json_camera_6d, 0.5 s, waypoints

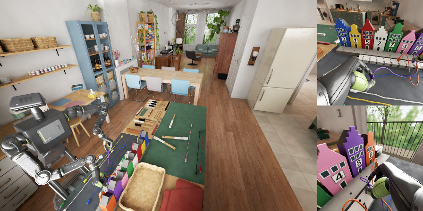R -392 589 1001, 63 69 35, 2 43 -90, 10, tips 15 30 124, 15 65 125, 6 44 74, -10 40 66, -22 39 60. L -471 418 1237, 7 99 -14, -99 6 -10, 1, tips 15 -35 124, 16 -58 126, 6 -45 63, -10 -43 56, -22 -42 51. Base. Camera 1077, -2 -86 -51
{"right": {"position": [-0.392, 0.589, 1.001], "rotation": [0.777, -0.576, -0.254, 0.024, 0.431, -0.902], "gripper": 0.010, "thumb": [0.015, 0.030, 0.124], "index": [0.015, 0.065, 0.125], "middle": [0.006, 0.044, 0.074], "ring": [-0.010, 0.040, 0.066], "little": [-0.022, 0.039, 0.060]}, "left": {"position": [-0.471, 0.418, 1.237], "rotation": [0.092, -0.151, -0.984, -0.993, 0.058, -0.102], "gripper": 0.001, "thumb": [0.015, -0.035, 0.124], "index": [0.016, -0.058, 0.126], "middle": [0.006, -0.045, 0.063], "ring": [-0.010, -0.043, 0.056], "little": [-0.022, -0.042, 0.051]}, "base": [0.000, 0.000, 0.000]}

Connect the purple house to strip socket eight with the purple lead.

{"right": {"position": [-0.392, 0.584, 1.000], "rotation": [0.777, -0.576, -0.254, 0.024, 0.431, -0.902], "gripper": 0.003, "thumb": [0.015, 0.034, 0.124], "index": [0.015, 0.061, 0.125], "middle": [0.006, 0.044, 0.074], "ring": [-0.010, 0.040, 0.066], "little": [-0.021, 0.039, 0.060]}, "left": {"position": [-0.471, 0.418, 1.237], "rotation": [0.092, -0.151, -0.984, -0.993, 0.058, -0.102], "gripper": 0.000, "thumb": [0.016, -0.047, 0.120], "index": [0.018, -0.046, 0.122], "middle": [0.006, -0.045, 0.063], "ring": [-0.010, -0.043, 0.056], "little": [-0.022, -0.042, 0.051]}, "base": [0.000, 0.000, 0.000]}
